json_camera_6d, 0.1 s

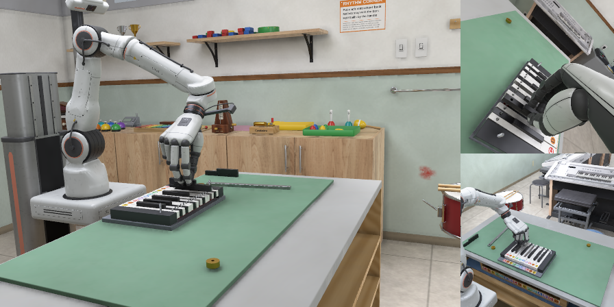R -128 72 1338, -2 99 16, -40 14 -91, 7, tips 21 52 176, 33 80 178, 8 79 178, -14 61 79, -31 60 72. Base. Camera 387, -4 -98 -17
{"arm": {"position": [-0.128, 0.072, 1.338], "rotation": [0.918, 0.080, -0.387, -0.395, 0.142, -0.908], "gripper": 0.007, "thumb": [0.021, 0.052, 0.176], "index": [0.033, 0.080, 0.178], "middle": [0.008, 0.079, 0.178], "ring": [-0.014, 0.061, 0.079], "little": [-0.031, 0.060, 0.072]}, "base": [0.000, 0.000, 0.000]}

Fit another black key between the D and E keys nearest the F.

{"arm": {"position": [-0.128, 0.078, 1.340], "rotation": [0.918, 0.079, -0.388, -0.395, 0.142, -0.907], "gripper": 0.000, "thumb": [0.022, 0.069, 0.171], "index": [0.032, 0.071, 0.175], "middle": [0.008, 0.070, 0.174], "ring": [-0.014, 0.062, 0.079], "little": [-0.030, 0.059, 0.073]}, "base": [0.000, 0.000, 0.000]}
